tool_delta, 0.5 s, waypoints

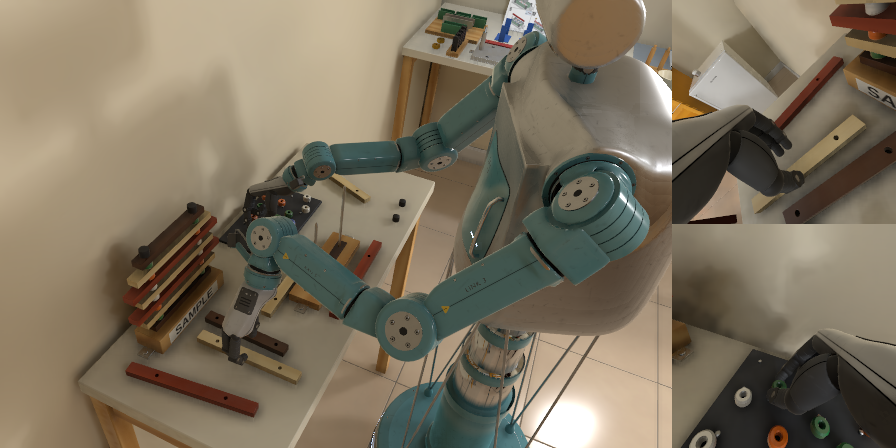R -137 870 1002, -23 87 -44, -88 0 47, 4, tips 16 32 124, 16 58 125, 6 44 71. L -113 841 639, 5 99 11, 40 -12 91, 33, tips 15 -23 124, 21 -71 125, 4 -71 125. Camera 892, 4 65 76, 100 -6 0

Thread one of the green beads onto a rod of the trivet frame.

R532479461500500500496t500504499i500498499m500500495 L500500500500500500501t500500500i500500500m500500500
